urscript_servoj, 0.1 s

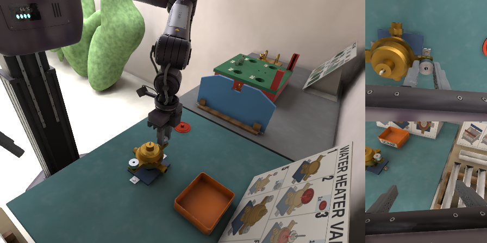R joints -22 127 -44 144 40 -18 -103, 386 -270 193, 74 30 -60, 42 -91 5, 110. L joints 85 29 -102 89 -75 -5 152, 493 118 87, 0 0 -100, -5 100 0, 25. Torso joints 746. Base. Camera 799 -279 548, -42 68 -61, 80 59 11
servoj([-0.3889, 2.2177, -0.7678, 2.5114, 0.6915, -0.3169, -1.8000]) # right
rq_move(0) # right
servoj([1.4756, 0.5068, -1.7801, 1.5467, -1.3084, -0.0820, 2.6592]) # left
rq_move(197) # left
set_torso([0.746])
set_base([0.000, 0.000, 0.0000])

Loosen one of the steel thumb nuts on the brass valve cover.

servoj([1.4736, 0.5075, -1.7771, 1.5478, -1.3131, -0.0835, 2.6765]) # left
rq_move(162) # left
set_base([0.000, 0.000, -0.0002])
